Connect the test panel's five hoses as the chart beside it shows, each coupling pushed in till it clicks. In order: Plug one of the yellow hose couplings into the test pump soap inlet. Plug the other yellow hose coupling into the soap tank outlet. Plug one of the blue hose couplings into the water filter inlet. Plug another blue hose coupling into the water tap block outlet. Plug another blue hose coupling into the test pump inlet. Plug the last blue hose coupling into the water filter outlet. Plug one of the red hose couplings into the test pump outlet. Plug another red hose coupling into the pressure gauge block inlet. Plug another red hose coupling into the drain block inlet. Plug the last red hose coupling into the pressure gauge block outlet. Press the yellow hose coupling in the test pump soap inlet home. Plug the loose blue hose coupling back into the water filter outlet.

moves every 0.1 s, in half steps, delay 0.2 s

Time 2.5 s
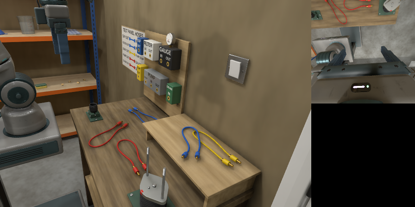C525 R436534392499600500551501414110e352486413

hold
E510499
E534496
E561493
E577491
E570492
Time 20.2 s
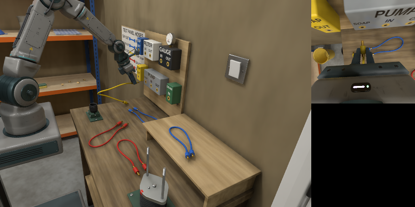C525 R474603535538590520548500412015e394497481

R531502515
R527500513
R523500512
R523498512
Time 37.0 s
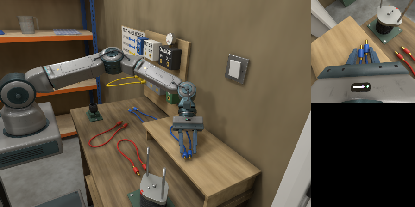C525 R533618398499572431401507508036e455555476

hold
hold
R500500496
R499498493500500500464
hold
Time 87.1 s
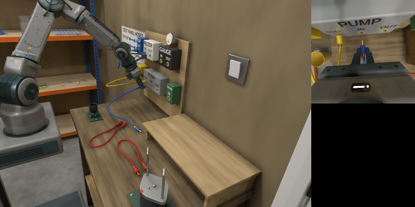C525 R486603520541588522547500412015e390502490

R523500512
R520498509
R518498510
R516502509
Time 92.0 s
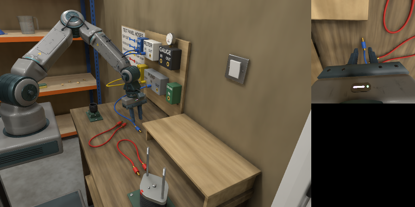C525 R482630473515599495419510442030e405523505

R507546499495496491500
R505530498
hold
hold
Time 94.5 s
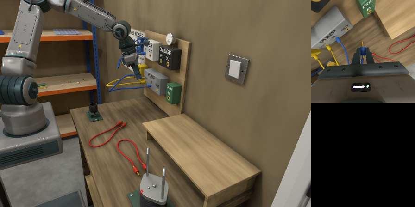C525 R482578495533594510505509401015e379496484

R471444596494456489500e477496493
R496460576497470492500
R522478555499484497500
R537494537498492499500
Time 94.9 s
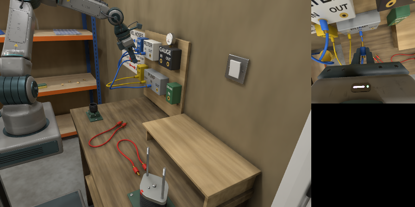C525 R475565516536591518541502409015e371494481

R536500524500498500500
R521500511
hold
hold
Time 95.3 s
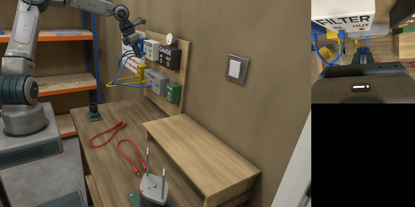C525 R481562525536591519548500412015e377497486

hold
R512498507499500502500
R524496515498500504500
R529498514
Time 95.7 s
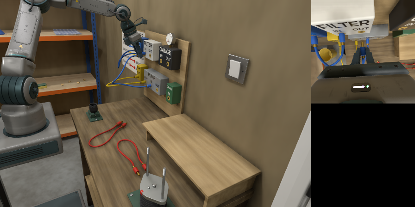C525 R482562526536591520547500412015e378497486

R523500512
R520498510
R518500510
R511500505
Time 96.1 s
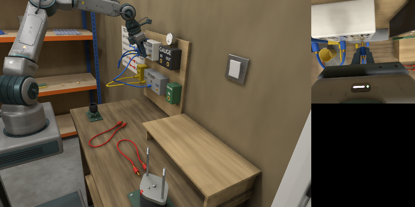C525 R487562529535592519547500412015e383500490

hold
hold
hold
R516500509
R521500511
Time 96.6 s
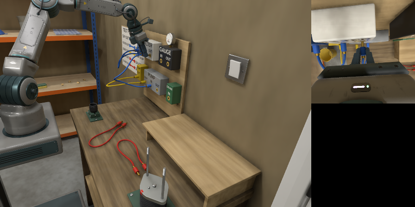C525 R488561529534592518548500412015e385501491

R526500515
R530500517
R532502518
R528502516
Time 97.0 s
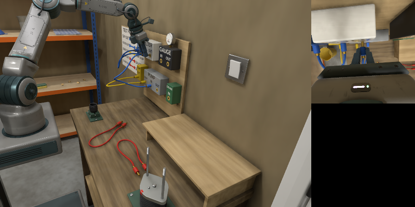C525 R488561529532593517547500412015e387502492

R518502510e488498502
R507502505
R504502502
hold
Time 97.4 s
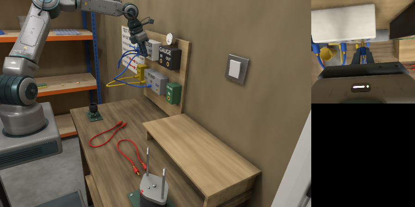C525 R488561529533593518548500412015e386502492

R506500502
hold
R507500503
R517500507
R525500513
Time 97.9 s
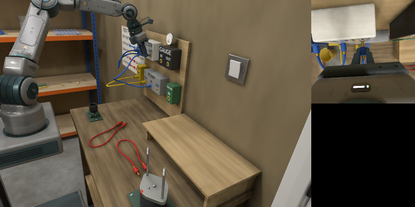C525 R488561529534592519548500412015e385501491

R531500515
R535500519
R535502519
R532502518
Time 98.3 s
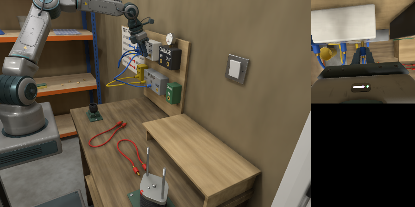C525 R488561529531593517548500412015e387503492

R516502509
R502502501
R500502500
hold
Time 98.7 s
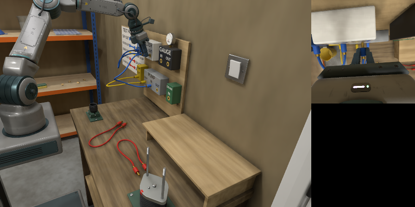C525 R489561530533593518548500412015e387503492

hold
R493500495
R485500489
R479500487
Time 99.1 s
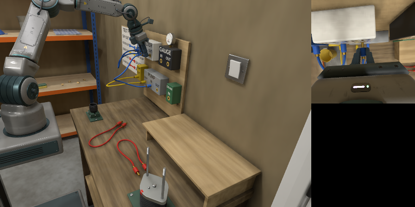C525 R489561529535592519548500412015e385501491

R477498488
R478500491e480492492
R480500490e481494494
R490500494
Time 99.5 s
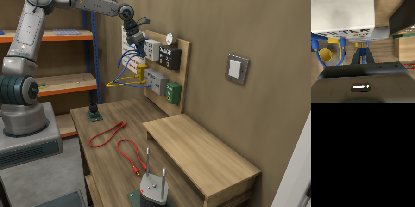C525 R484562527535592519547500412015e381499488

hold
R501500498
hold
R502500501
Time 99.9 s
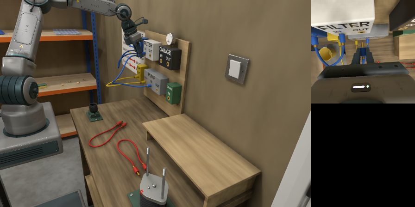C525 R482562526535592519547500412015e378498487

R516502509502500496500
R530504517503500493500
R532504518
R529502514503500499500
R525500513
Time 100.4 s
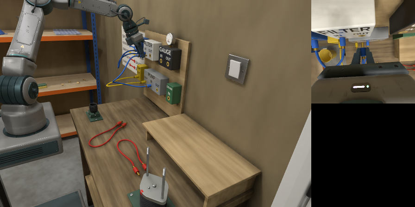C525 R486562528537591520547500412015e380499489

R521500511
R516502509
hold
hold
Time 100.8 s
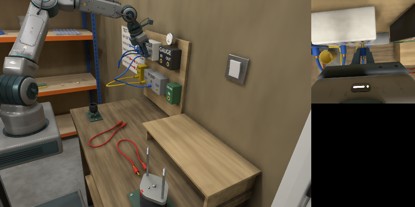C525 R490562530537590521548501412015e385501491

R504502502501500498512
hold
hold
hold
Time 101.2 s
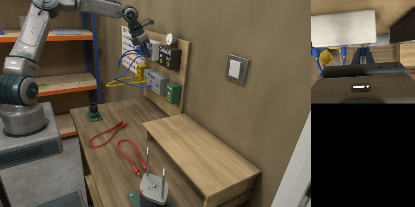C525 R491562531538590521548500412015e385502492

R498498499
R496498498
R493496495501500498500
R490494494
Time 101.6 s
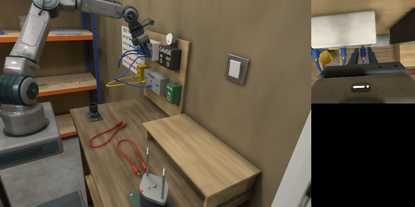C525 R492563531538590521548500412027e385502492

R490496494501500498500
hold
hold
hold
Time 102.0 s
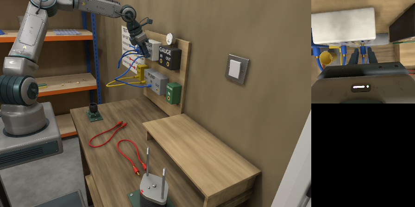C525 R490562530539589522548500412027e383500490

R500498500
R500498500501500498473
hold
R500500500500500500500
hold
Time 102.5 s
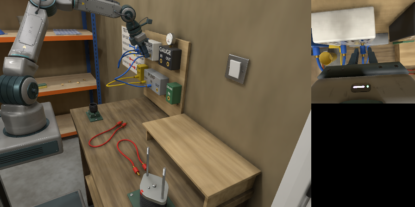C525 R490562530540589522547500412018e383500490

hold
hold
R510500506
R521500511
R526500515
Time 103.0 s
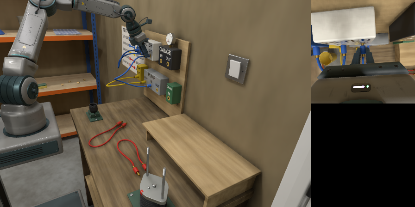C525 R490562530540589522548500412015e383500490

R528500516
hold
R518500510
R506502502e487498499
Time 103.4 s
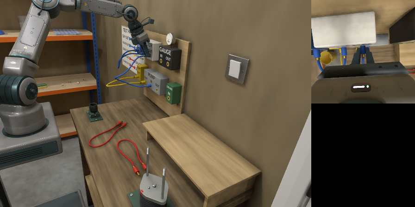C525 R491562531538590520547500412015e386502492

R494502498
R491502496
R493500495
hold
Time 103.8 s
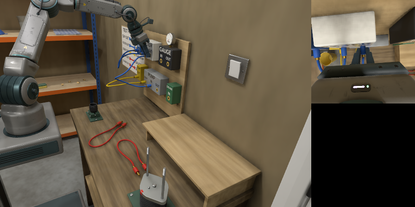C525 R491562531541589522547500412015e384501491

hold
R495500496499500502518
hold
hold
hold
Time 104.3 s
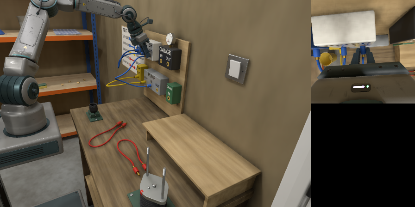C525 R491562530540589522548500412032e383501491

R493486495
R481462488
R475452466500496500500
R476464433499488502500
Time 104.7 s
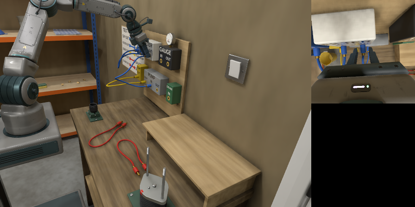C525 R490561530540589522548500412033e383500490

R482486408500484504500e489456424
R486502394500480504500e496458416
R487512391498478504500
R488516389500476504500
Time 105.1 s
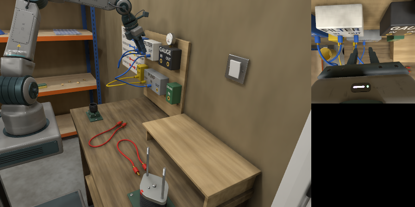C525 R485553517537589525554501416033e379492477

R489518387501478503500
R486522388501478503500
R482534397501478503500
R478552408501480503500
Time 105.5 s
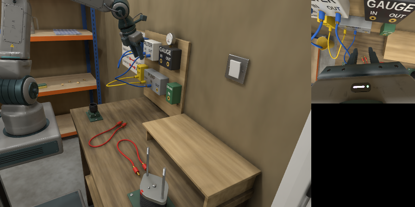C525 R482557493530590531568503426033e380484455

R473572426501482503500
R469590446502486501500
R467602465500488500500
R469606476500490500500
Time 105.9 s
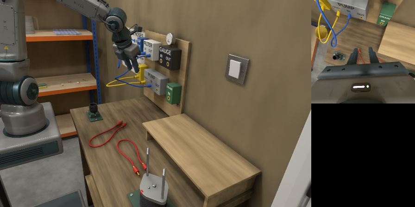C525 R477568473523590537578505438033e382482442

R468606484500492500500e542516565
R466608488502492501500e551522565
R463608500502490501500
R462606514500490500500
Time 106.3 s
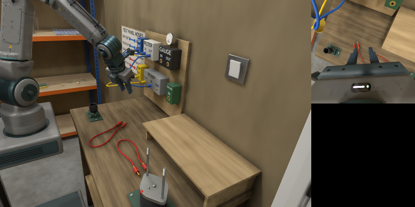C525 R469591467520589540583506444033e388484452

R461596531500492500500
R460584548502494501500e544536560
R468568551502494501500e532534559
R475552544
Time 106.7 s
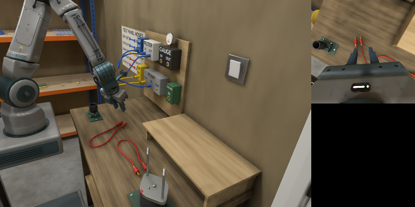C525 R461614470517589542586507450033e401491464

R484532528501498498500
R494512510501498498500
hold
hold
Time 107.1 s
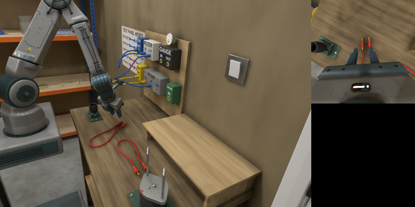C525 R456626479516589543588507452033e406497474

hold
R501524509500502500497
R501548518502504501494
R502558520502506501500
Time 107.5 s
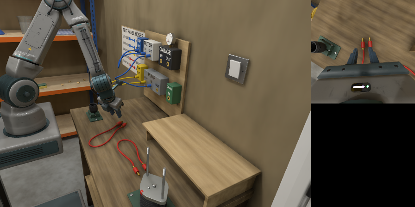C525 R455626479516589543588507453033e406497474

R501556518
R502546516501502498500
R504534512
R500518504
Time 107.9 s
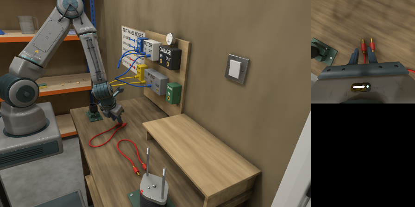C525 R456637483517589543586507450027e414507484

R500504500
hold
hold
R500500500500500500473
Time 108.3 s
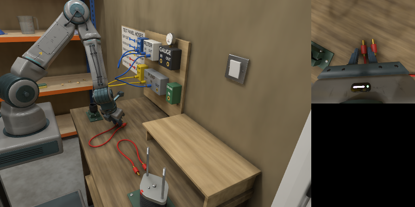C525 R456642485518588543586507450027e416512488

hold
hold
hold
R500496500
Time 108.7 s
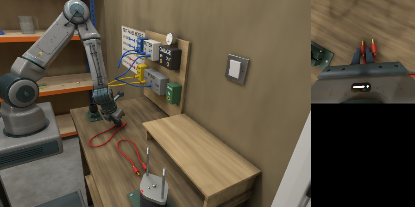C525 R456642485518588543586507450015e416512488

R501474498
R503450497502502501500
R520438489505506504500
R538438481506512507500
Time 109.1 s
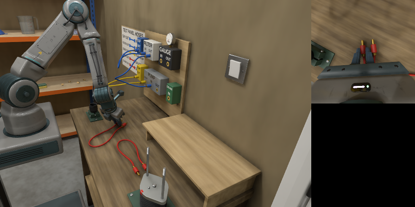C525 R456640485518588543586507450015e415509486

R557440472510518508500
R566444467512522512500e511486463
R571446471515524515500
R571444482515526515500
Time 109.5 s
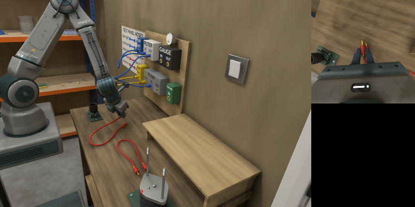C525 R464626481518587546581513443015e411500475

R564440507517530516500
R552442537520530519500
R533452566518528519500
R517462583515524517500e478496517
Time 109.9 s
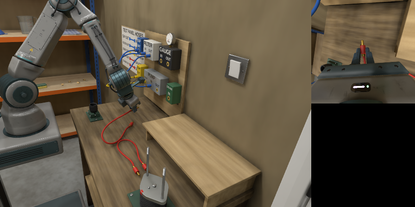C525 R479614477519583553566529431015e414499469

R509468588514522514500e478500521
R513474582512518512500
R525484560508512508500
R534494538
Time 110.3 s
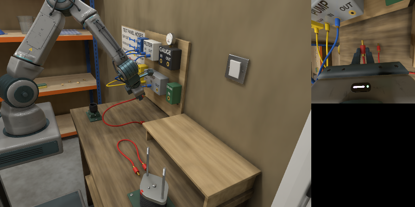C525 R484605494519579559547545424015e410498472

R535498525502500501500
R532500518
R520500510
hold
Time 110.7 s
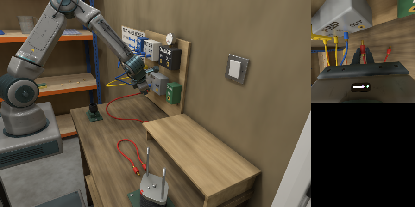C525 R490603504519577561541550424015e412501476

R500498500
hold
hold
hold
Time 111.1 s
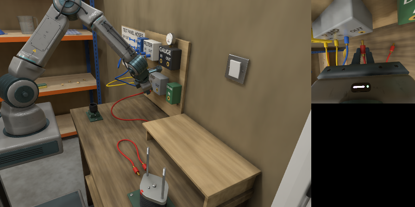C525 R493603505519577561542550424015e413502477

hold
R512498507499500502500
R526498515
R528500516
R523500512
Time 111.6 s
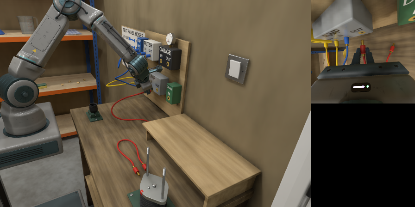C525 R494603506519577561541550424015e414503477

R520498509
R520500510e510514513
R514500508
R508500506
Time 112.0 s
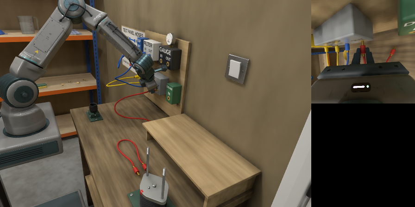C525 R499603508518578560541550424015e417506479

hold
hold
hold
R512500507
